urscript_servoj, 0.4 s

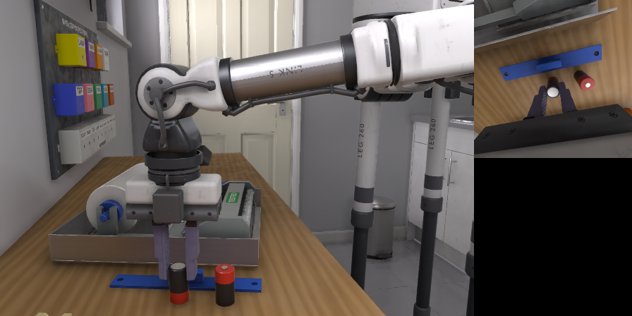R joints -66 96 98 106 86 81 82, 715 113 46, 0 -1 -100, -85 52 0, 24. Torso joints 675. Base. Camera 861 565 278, -45 -87 -19, -89 46 -1
servoj([-1.1505, 1.6676, 1.7122, 1.8481, 1.5053, 1.4059, 1.4365])
rq_move(199)
set_torso([0.675])
set_base([0.000, 0.000, 0.0000])

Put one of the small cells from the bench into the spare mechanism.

servoj([-1.1583, 1.7138, 1.6545, 1.8496, 1.4454, 1.4490, 1.4438])
rq_move(215)
set_base([0.000, 0.000, -0.0001])
